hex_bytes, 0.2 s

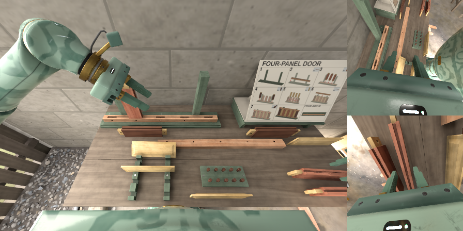R 649 496 117, 0 100 0, 8 0 100, 43. L -82 241 250, 71 71 1, 0 1 -100, 44. Base. Head 0 51. Camera 600, 0 78 62, 100 0 0

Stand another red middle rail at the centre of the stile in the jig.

7FE7FC8D38008008009C580080080080080080099E800800800800800
